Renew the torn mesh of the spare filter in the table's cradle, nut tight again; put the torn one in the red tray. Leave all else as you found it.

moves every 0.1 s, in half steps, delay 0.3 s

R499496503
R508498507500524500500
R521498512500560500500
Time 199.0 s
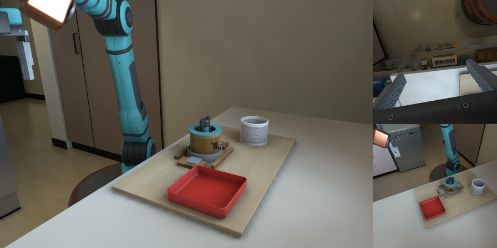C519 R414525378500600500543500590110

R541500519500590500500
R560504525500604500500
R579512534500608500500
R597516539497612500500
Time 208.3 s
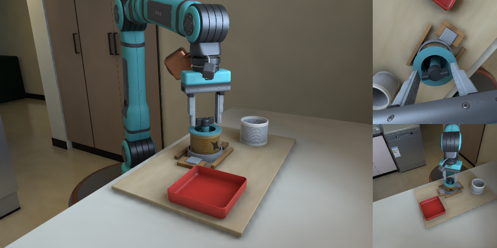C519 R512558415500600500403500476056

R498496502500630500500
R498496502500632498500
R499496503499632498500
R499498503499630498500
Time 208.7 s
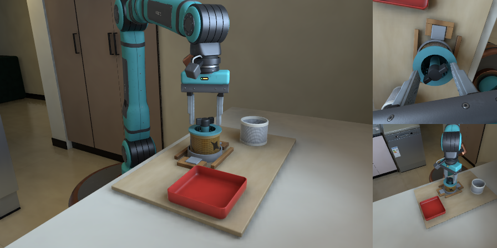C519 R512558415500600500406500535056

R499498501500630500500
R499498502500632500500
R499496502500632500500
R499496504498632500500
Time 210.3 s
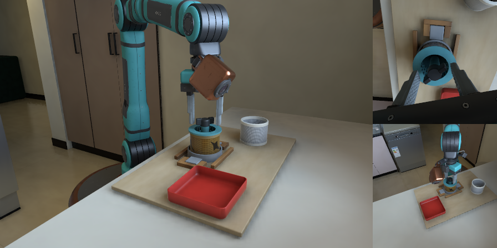C519 R512558415500600500595500469056

R500496503499630501500
R499498502499630502500
R499498502502624501500
R500498502502588500500
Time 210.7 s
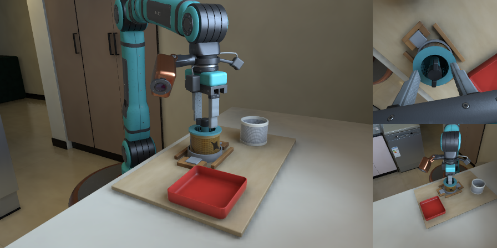C519 R512558415501600500543500410056

hold
hold
hold
hold
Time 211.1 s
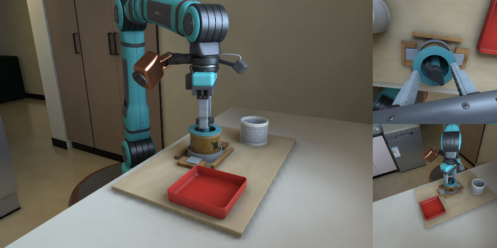C519 R512558415500600500478500402056

R499496502500500500460
R499498502500500500460
R499498502500500500469
hold
hold
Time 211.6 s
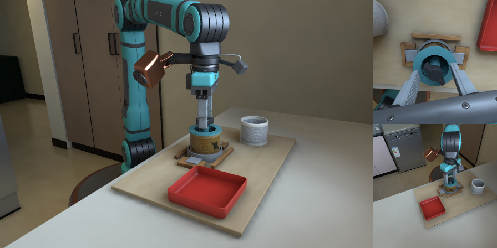C519 R512558415500600500476500403035

hold
R499498502500476500500
R499498502500434500490
R498498502500394500500
R498498504498374500500
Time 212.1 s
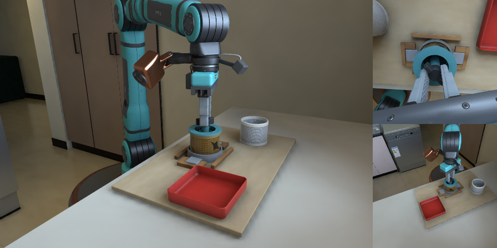C519 R512558415500600500477500403022

R500498504498370500500
R499498504498370499500
R499498502500368500500
R499498502500368500500
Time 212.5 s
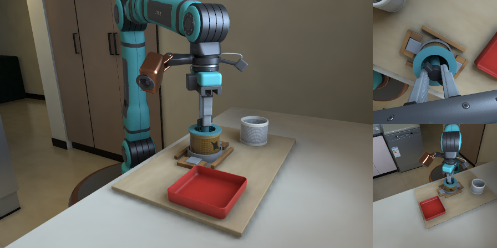C519 R512558415500600500537500407022

R498498501499368498500
R499498503499370498500
R499498502499368498500
R500498502500368500500
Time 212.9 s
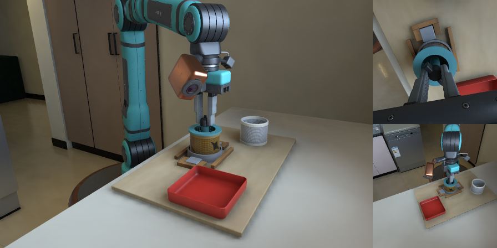C519 R512558415499600500588501453022

R500498502500368500500
R499498502500370500500
R499498502501370498500
R500498503501368498500
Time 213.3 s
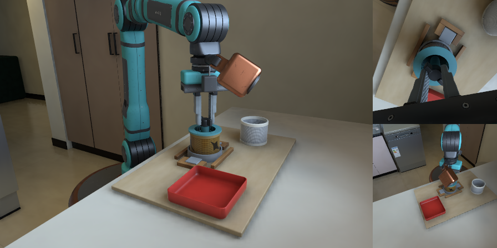C519 R512558415500600500595500531022

R500498503500368500500
R501498502500368500500
R501498502500370500500
R500498502500370500500
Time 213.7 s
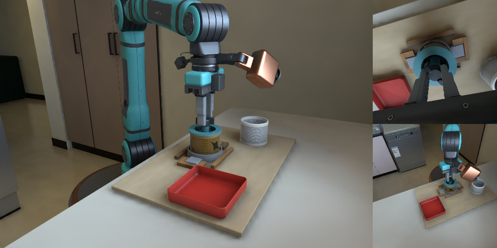C519 R512558415500600500545500589022

R500498502500368500500
R499498502500368500500
R499498502500368500500
R500498503500370500500
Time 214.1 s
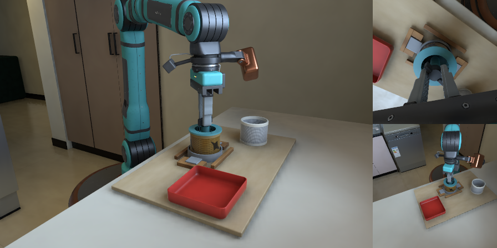C519 R512558415500600500467500594022

R500498503500368500500
R499498503500368500500
R499498502500392500500
R498498502500436500500
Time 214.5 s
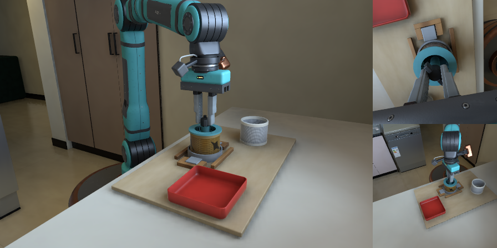C519 R512558415500600500406500533022

hold
hold
hold
hold
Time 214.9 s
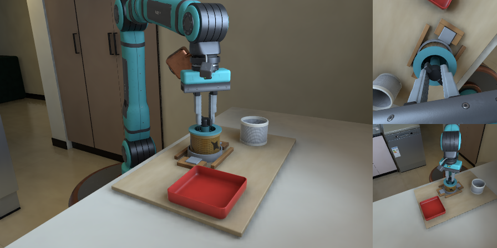C519 R512558415500600500403500476022

R499498504498500499534
hold
hold
R500496502500500500500
hold
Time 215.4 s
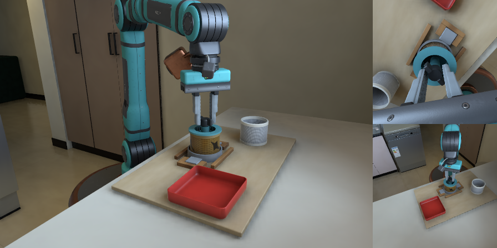C519 R512558415500600500403500475050

hold
R500498502500524500500
R500498502500568500500
R500498502500608500500
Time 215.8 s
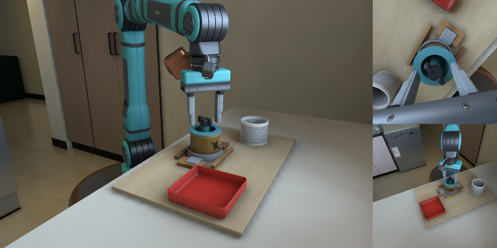C519 R512558415500600500403500475056

R500496504500630500500
R498496504500636500500
R499496502500636500500
R499498503499636498500
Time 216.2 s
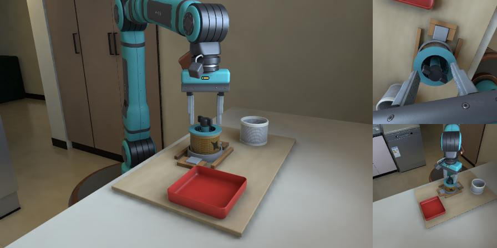C519 R512558415500600500404500527056

R500498503499636498500
R498498503498636499500
R499496502500636500500
R500498502500636498500
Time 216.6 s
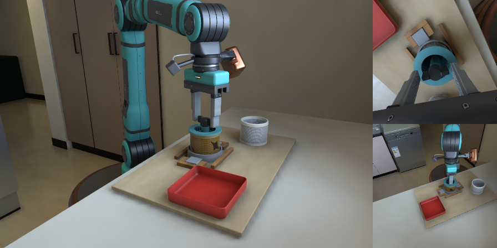C519 R512558415500600500455500589056

R500498502500636498500
R499498504498636498500
R499496503498634501500
R499496503498634501500
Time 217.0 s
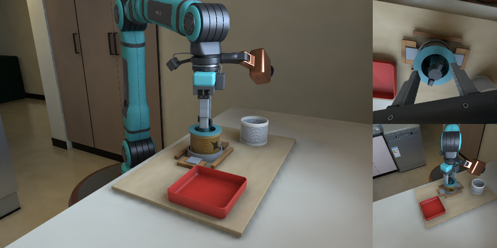C519 R512558415500600501536499593056

R499496501500636500500
R499498502500636500500
R499498504500636500500
R499498504500636502500
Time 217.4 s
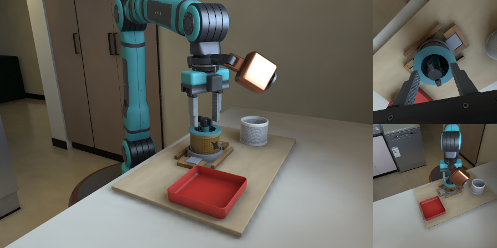C519 R512558415500600500588500547056

R500496504498636502500
R499496502499636502500
R499496503498636501500
R498498501500636500500
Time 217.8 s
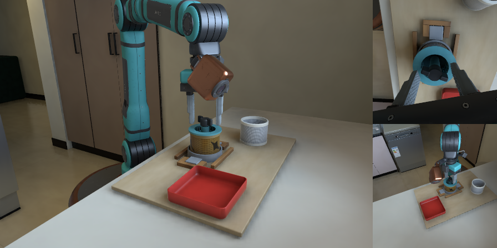C519 R512558415500600501594500466056

R500498503500634500500
R499498502500634500500
R499498502500636500500
R500496502500636500500
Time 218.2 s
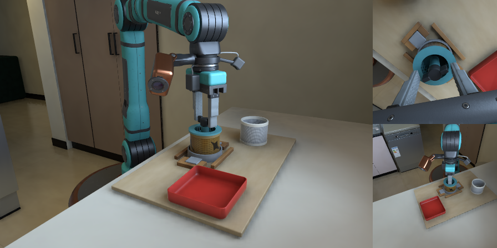C519 R512558415500600500538500408056

R500496502502636500500
R499498503502610499500
R499498503502568499500
hold
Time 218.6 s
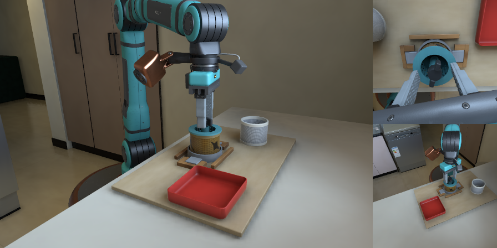C519 R512558415500600499458499409056

hold
hold
hold
R499498501500498500460
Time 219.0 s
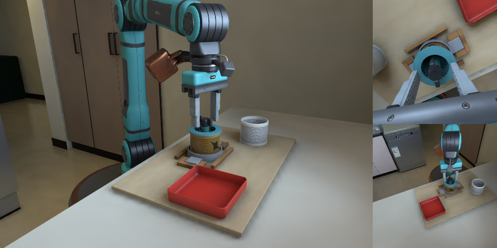C519 R512558415500600500426500433056

R499498501500500500460
R499498501500500500464
hold
hold
hold
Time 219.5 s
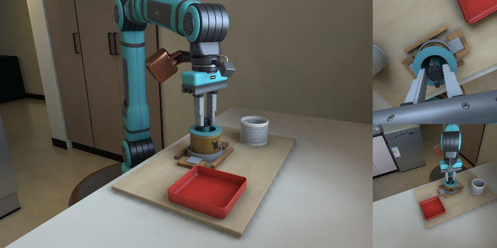C519 R512558415500600500426500433023

R499496504500474500500
R499496504500430500500
R499496504499390501500
R500496503498372501500
R499496503498366501500
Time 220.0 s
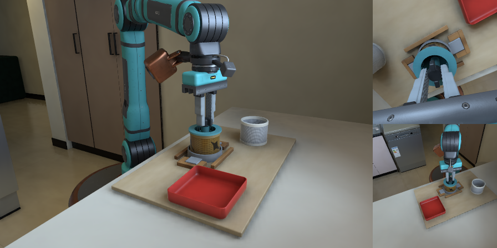C519 R512558415500600500437500422023

R499496502500364500500
R498496502498364500500
R498496502498364500500
R499496502498364499500
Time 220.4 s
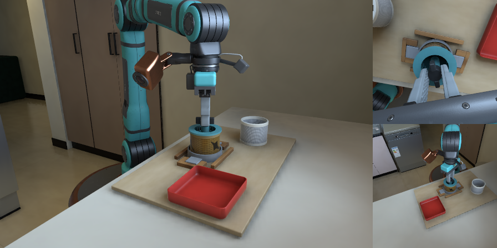C519 R512558415500600500501500400023

R499496502498364499500
R499496501499364499500
R500496503499364498500
R499496503499364498500
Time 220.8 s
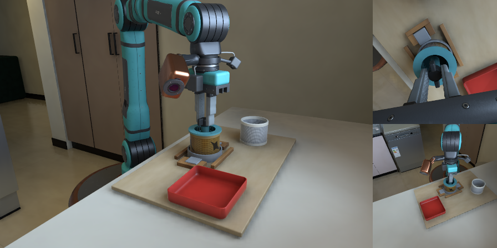C519 R512558415500600500575500433023

R498496502500364500500
R500496502500364500500
R500496502500364498500
R499496502501364498500
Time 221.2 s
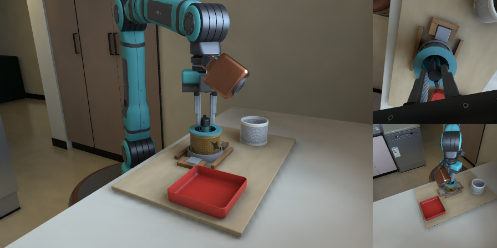C519 R512558415500600500598500520023

R499496502501364498500
R500496503501364499500
R499496503500364500500
R499496504500364500500
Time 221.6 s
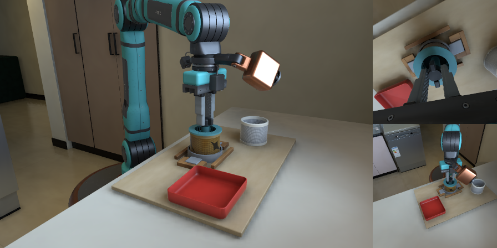C519 R512558415500600500551500586023

R501496504500364500500
R500496502502364500500
R499496502502366501500
R499496502500366500500
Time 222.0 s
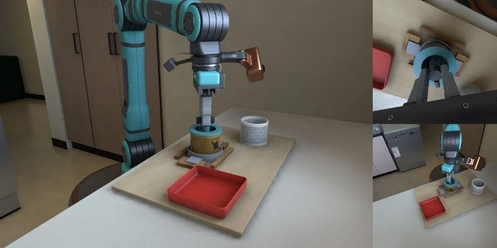C519 R512558415500600499471501596023

R499496502500364500500
R500496503500364500500
R499496503500364500500
R499496502500388500500
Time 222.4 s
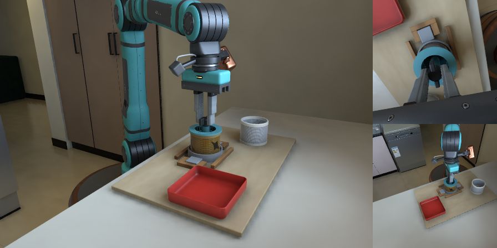C519 R512558415500600500410501544023

R498496502500432500500
hold
hold
hold
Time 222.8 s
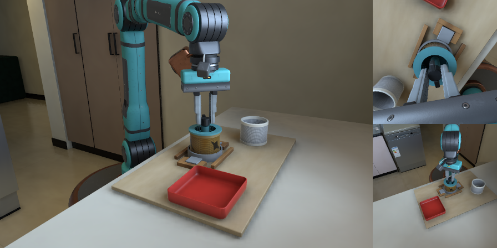C519 R512558415501600500403501477023

hold
R499496504499500502533
hold
hold
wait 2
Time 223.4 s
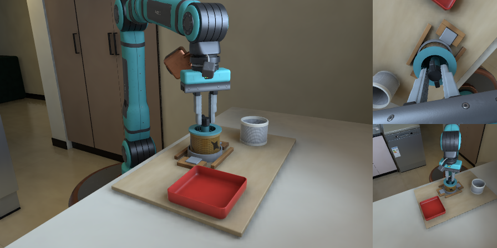C519 R512558415500600500403500475023

hold
R499498502
hold
R499498502498524499500
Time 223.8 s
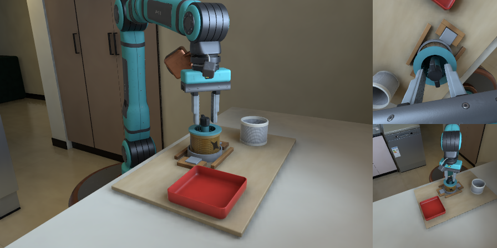C519 R512557415500600500403500475055

R499498502498564499500
R499496504500604500500
R500498502500622498500
R498498502500628498500
